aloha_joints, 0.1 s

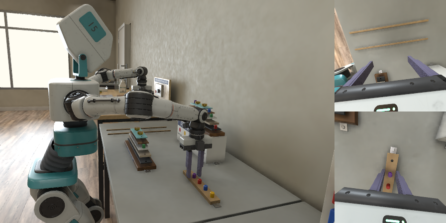R joints 110 61 -122 87 -80 77 -62, 488 -411 29, 0 0 -100, 100 -9 0, 39. L joints 114 50 -99 96 -74 98 -50, 469 269 179, 0 0 -100, 100 -9 0, 128. Torso joints 303. Base. Camera -3 -1174 477, 41 89 -20, 91 -41 4
[1.987, 0.875, -1.729, 1.671, -1.293, 1.705, -0.869, 1.00, 1.916, 1.061, -2.121, 1.518, -1.389, 1.340, -1.087, 0.30, 0.303, 0.000, 0.000, 0.000]

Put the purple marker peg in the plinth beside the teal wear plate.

[1.987, 0.875, -1.729, 1.671, -1.293, 1.705, -0.869, 1.00, 1.918, 1.062, -2.121, 1.517, -1.389, 1.343, -1.090, 0.00, 0.303, 0.000, 0.000, 0.000]
